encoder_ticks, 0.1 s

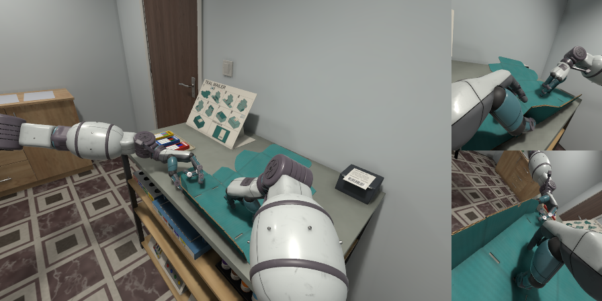R joints 65 33 -47 91 80 -70 -65, 736 -71 22, 25 6 -97, -13 99 3, 44, tips 21 13 153, 21 102 155, 8 54 93. L joints 53 52 -50 94 129 -33 -25, 682 139 33, -16 -81 -57, -89 37 -28, 28, tips 21 -24 153, 22 -91 155, 8 -54 93. Torso joints 499. Base. Camera 346 -378 509, 61 63 -48, 74 -67 5
2791,2426,1512,3078,2956,1248,1310,44,21,13,153,21,102,155,8,54,93,2645,2640,1478,3112,3520,1668,1760,28,21,-24,153,22,-91,155,8,-54,93,499,0,0,2048

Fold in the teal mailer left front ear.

2790,2424,1504,3067,2947,1246,1308,44,24,9,153,22,94,154,8,54,93,2695,2598,1448,3060,3515,1642,1774,26,22,-26,154,22,-90,155,8,-55,93,499,0,0,2048
